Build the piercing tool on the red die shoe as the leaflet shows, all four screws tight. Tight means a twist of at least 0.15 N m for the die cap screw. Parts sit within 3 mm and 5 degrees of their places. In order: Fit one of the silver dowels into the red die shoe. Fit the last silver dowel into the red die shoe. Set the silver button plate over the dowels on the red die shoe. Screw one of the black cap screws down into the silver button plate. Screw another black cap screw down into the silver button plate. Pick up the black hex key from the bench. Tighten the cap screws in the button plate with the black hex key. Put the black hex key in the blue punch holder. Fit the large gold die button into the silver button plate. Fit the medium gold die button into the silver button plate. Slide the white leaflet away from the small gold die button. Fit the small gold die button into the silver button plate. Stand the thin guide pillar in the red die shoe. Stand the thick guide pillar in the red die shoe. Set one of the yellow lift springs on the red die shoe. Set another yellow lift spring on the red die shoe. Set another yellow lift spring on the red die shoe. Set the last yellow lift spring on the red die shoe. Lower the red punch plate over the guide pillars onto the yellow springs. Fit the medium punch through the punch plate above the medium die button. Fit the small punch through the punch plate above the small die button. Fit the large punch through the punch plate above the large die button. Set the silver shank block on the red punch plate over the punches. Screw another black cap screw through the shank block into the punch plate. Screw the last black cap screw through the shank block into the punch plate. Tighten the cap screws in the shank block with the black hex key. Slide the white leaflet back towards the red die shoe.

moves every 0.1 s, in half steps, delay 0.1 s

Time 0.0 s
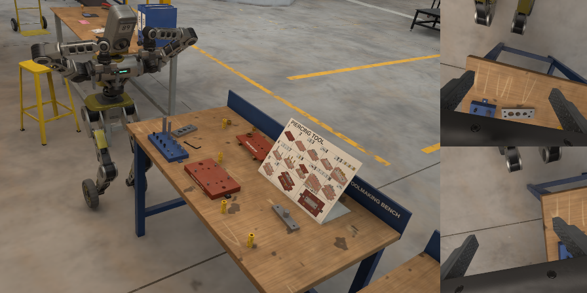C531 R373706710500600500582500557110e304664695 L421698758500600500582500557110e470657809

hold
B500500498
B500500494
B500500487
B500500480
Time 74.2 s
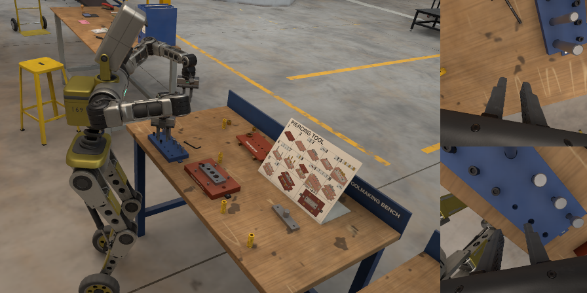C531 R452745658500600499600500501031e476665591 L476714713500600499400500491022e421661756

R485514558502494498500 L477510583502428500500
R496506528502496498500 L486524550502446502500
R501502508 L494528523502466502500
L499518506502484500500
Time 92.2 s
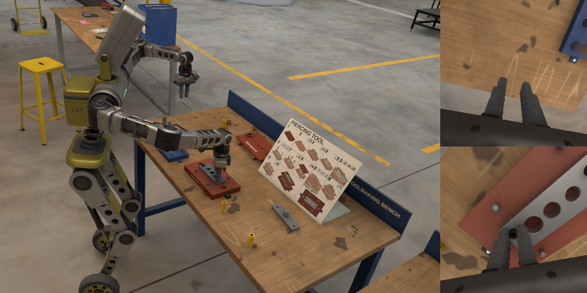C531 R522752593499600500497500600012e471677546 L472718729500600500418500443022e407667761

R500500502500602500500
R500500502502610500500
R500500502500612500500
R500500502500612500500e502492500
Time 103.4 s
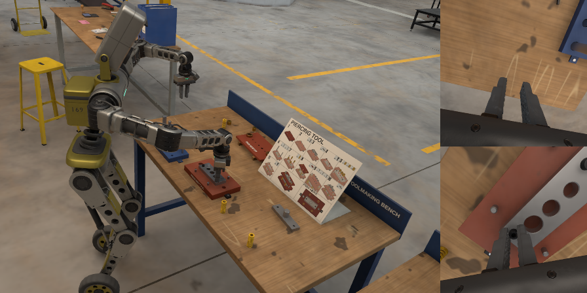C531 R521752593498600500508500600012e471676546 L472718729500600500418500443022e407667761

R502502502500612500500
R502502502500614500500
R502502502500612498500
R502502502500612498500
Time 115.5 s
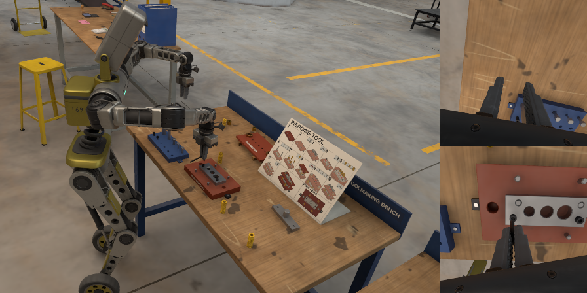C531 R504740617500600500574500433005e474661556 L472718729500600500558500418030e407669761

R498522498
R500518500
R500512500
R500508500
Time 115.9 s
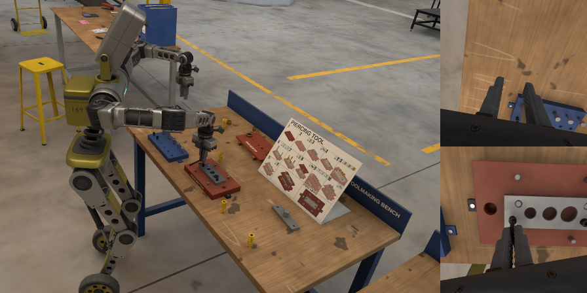C531 R504745617500600500574500433005e474663556 L472718729500600500558500418030e407669761

R500506500
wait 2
R498502500
hold
R500504500
R502504500
R500504502
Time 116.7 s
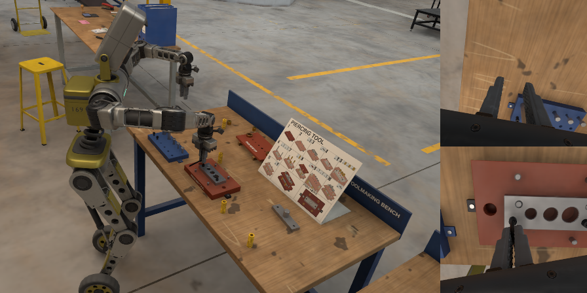C531 R504745617500600500574500433005e474664556 L472718729500600500558500418030e407669761

R496504501
R496504499
R497504495
R499504494
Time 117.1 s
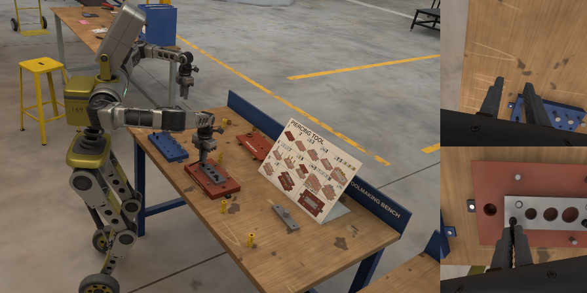C531 R504745617500600500574500433005e474664556 L472718729500600500558500418030e407669761

R503504496
R502504500
R502504502
R499504504
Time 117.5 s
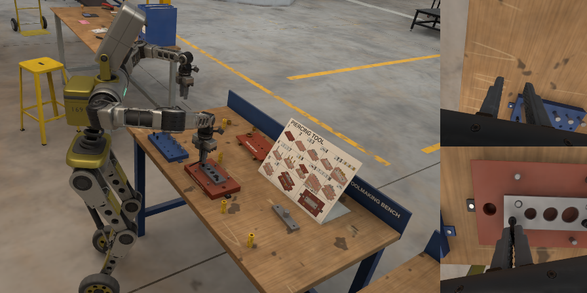C531 R504746617500600500574500433005e474664556 L472718729500600500558500418030e407669761

R497504504
R496504501
R496504497
R499504496
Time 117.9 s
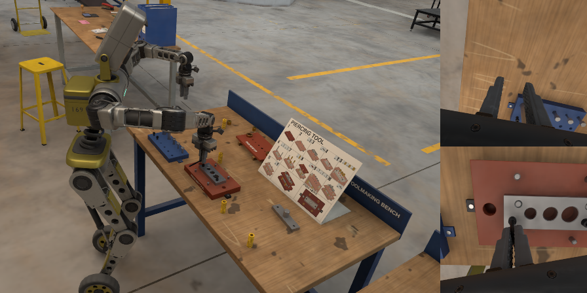C531 R504746617500600500574500433005e474664556 L472718729500600500558500418030e407669761

R503504496
R504504501
R504504503
R499504504
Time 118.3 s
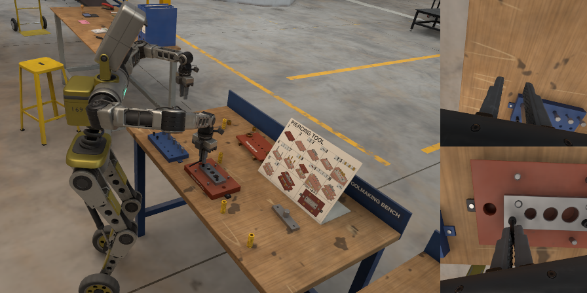C531 R504746617499600500574500433005e474664556 L472718729500600500558500418030e407669761

R497504504
R498504502
R500504500
hold
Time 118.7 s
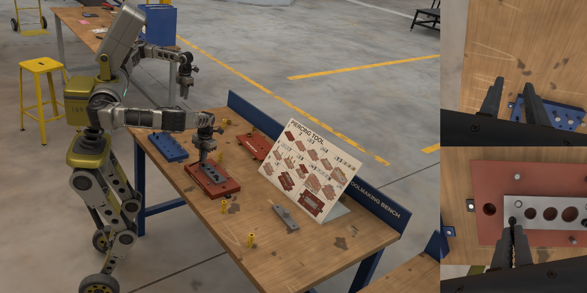C531 R504746617500600500574500433005e474664556 L472718729500600500558500418030e407669761

hold
R500504500500510500500
R498506502500520500500
R498506502500530500500
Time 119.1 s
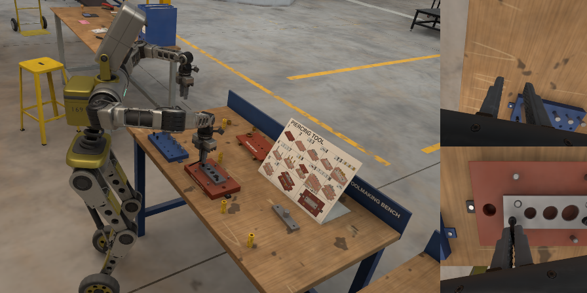C531 R504746617500600500571500429005e474664556 L472718729500600500558500418030e407669761

R498506502500536500500
R498506502500538502500
R498506502500538502500
R498506502500540500500
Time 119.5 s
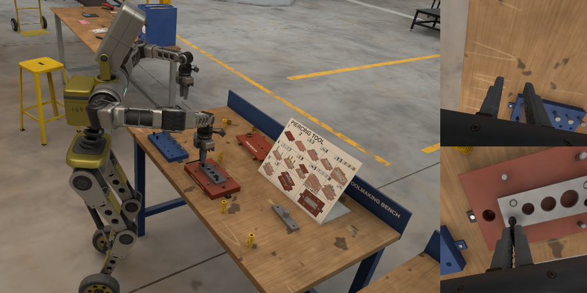C531 R504745617500600500550500413005e474664557 L472718729500600500558500418030e407669761

R500506502500540500500
R500506502500540502500
R500506500500540502500
R500506500500538500500e499492504
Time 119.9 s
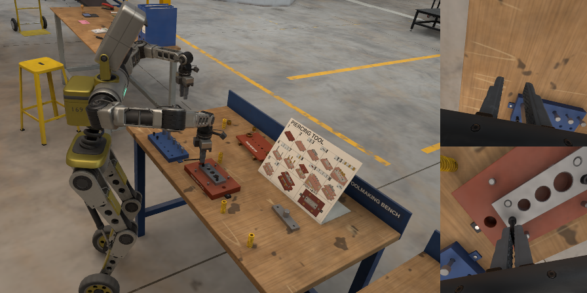C531 R503745618500600500522500402005e474663557 L472718729500600500558500418030e407669761

R500506500500538500500
R500506500498540500500
R500506500498540500500
R500506500498540500500
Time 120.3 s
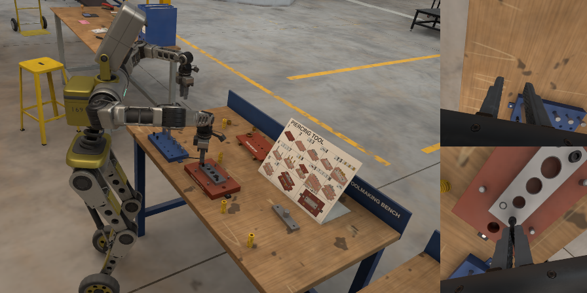C531 R503746618500600500493500400005e474662558 L472718729500600500558500418030e407669761

R500506500500540502500
R500504500500540502500
R500500500500540500500
R500500500498540500500
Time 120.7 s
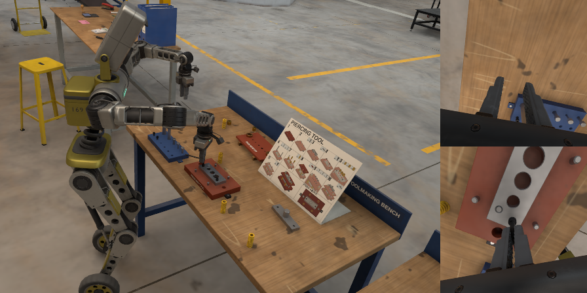C531 R503746619500600500464500407005e474662559 L472718729500600500558500418030e407669761

R500500500500500500500
hold
hold
hold
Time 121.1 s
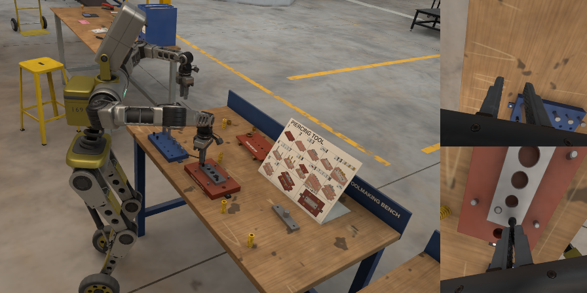C531 R503746619500600501461501408005e474662559 L472718729500600500558500418030e407669761

hold
R500500500500502500500
R500500500500512500500
R500500502498524500500
R500500502498530500500
R500500500500528502500
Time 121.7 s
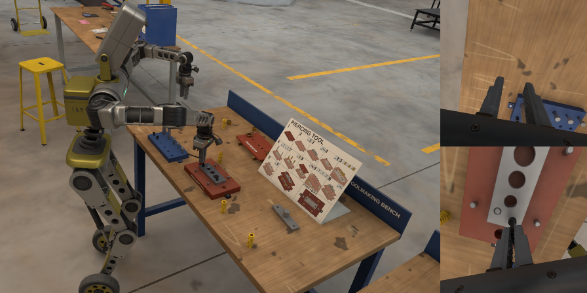C531 R503746619500600500453500412006e474661560 L472718729500600500558500418030e407669761

R500500500500518500500
R500500500498508500500
hold
hold
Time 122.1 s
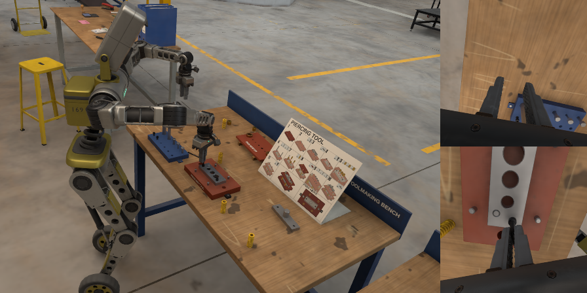C531 R504746619500600500442500418006e475661560 L472718729500600500558500418030e407669761

R500498500498494500500
R498496498498486500500
R498492498500486500500
R500492498500490500500
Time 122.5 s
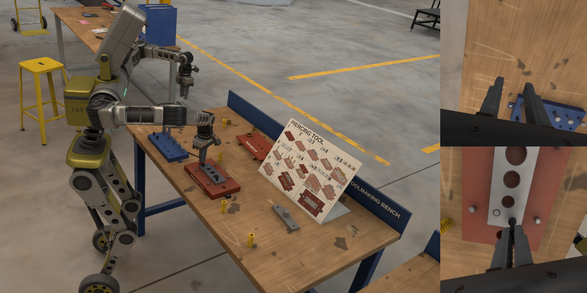C531 R504746619500600500446500416006e475661560 L472718729500600500558500418030e407669761

R500494500500490500500
R500496502500492500500
R500498500500496500500
R500498500500498500500
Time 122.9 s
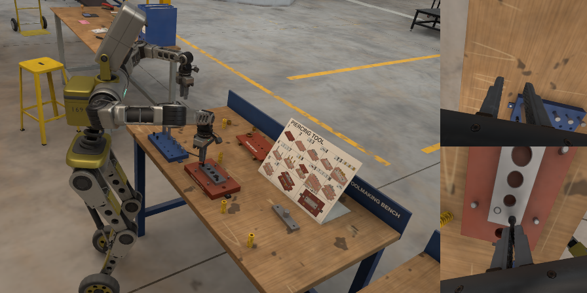C531 R503745619500600500453500412005e474661559 L472718729500600500558500418030e407669761

hold
hold
R500486500500488500500
R502470498500472500500
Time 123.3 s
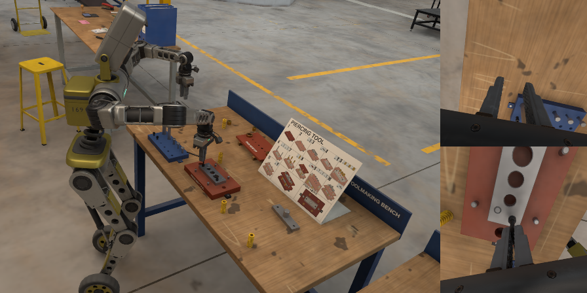C531 R503744619500600500455500411005e474661559 L472718729500600500558500418030e407669761

R505464493500450500500
R508468485500432500500
R516472478500424500500
R518478473500422500500
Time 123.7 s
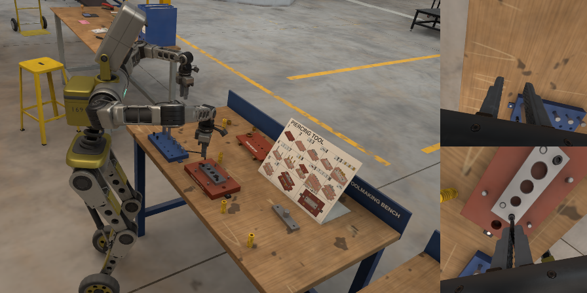C531 R505737617500600500495500400005e473659557 L472718729500600500558500418030e407669761

R521482469500422502500e493498481
R524486465500422500500
R526490464500422500500
R529492460500422500500
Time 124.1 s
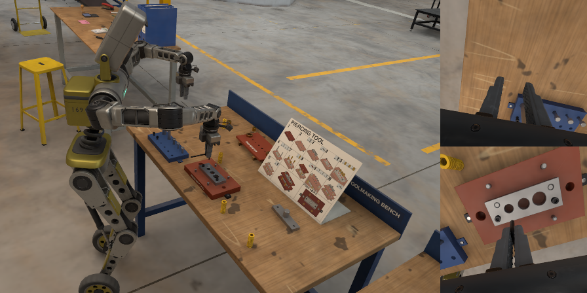C531 R510733610500600500552500415005e472659552 L472718729500600500558500418030e407669761

R529494460500422500500
R529498460500422500500
R526500462500420500500
R524502463498420500500
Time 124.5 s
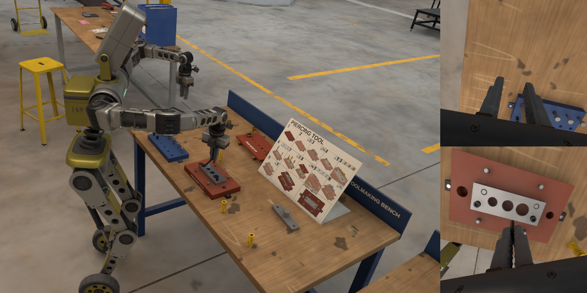C531 R516732601500600500591500459005e470662547 L472718729500600500558500418030e407669761

R523508467498422500500e497510491
R521514471500422500500e499510494
R516520476500422500500e499512494
R511526481500426500500
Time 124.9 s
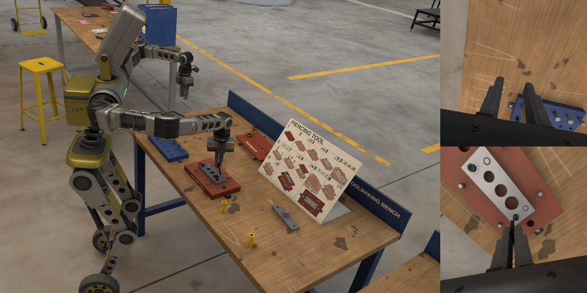C531 R521734593500600500598500518005e470665545 L472718729500600500558500418030e407669761

R507528491500442500500
R503526496500462500500
R500516500500480500500
hold
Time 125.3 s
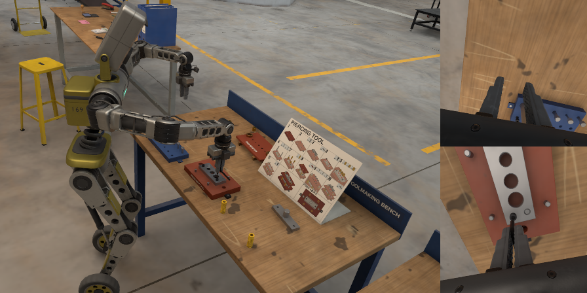C531 R522740592500600500584500554005e470668544 L472718729500600500558500418030e407669761

hold
R500510500
R502520500
R502522500
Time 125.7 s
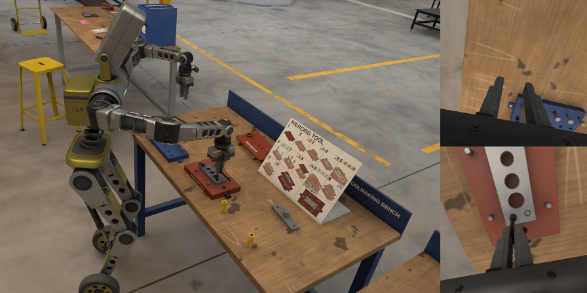C531 R522742592500600500584500555005e470669545 L472718729500600500558500418030e407669761

R500518500
R500514500
R500510500
hold
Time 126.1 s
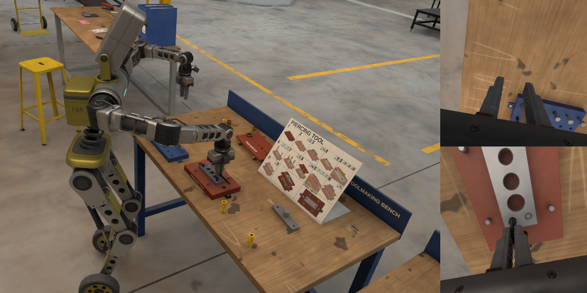C531 R523745592500600500584500555005e471671545 L472718729500600500558500418030e407669761

hold
R500502498
hold
R502502498
R502504500
R500504502
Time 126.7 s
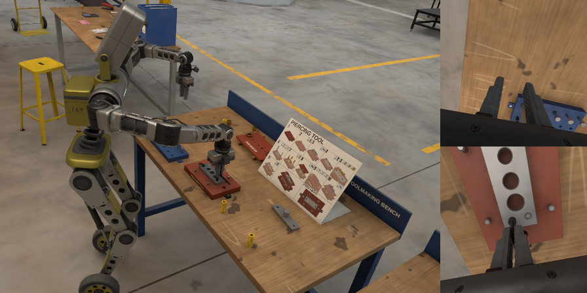C531 R523745591500600500584500555005e471671545 L472718729500600500558500418030e407669761

R496504501
R496504499
R497504495
R501504494
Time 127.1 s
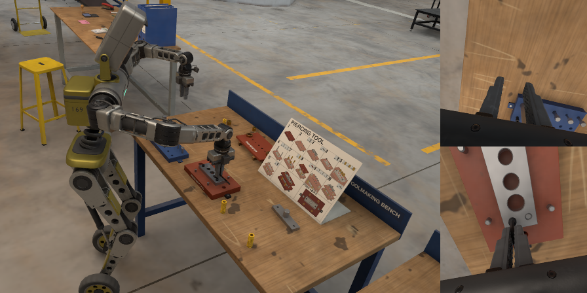C531 R522745592500600500584500554005e471671545 L472718729500600500558500418030e407669761

R505504497
R504504501
R501502504
R499502504
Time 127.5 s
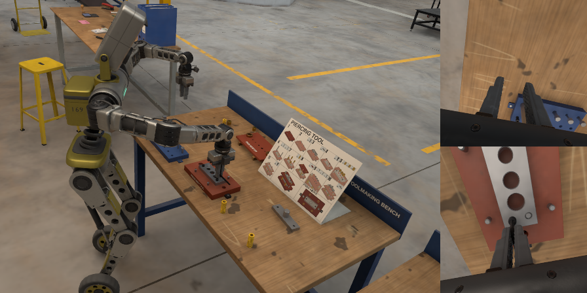C531 R523746591499600500584501555005e471672545 L472718729500600500558500418030e407669761

R497502504500500498500
R496502501
R496502497
R498502498
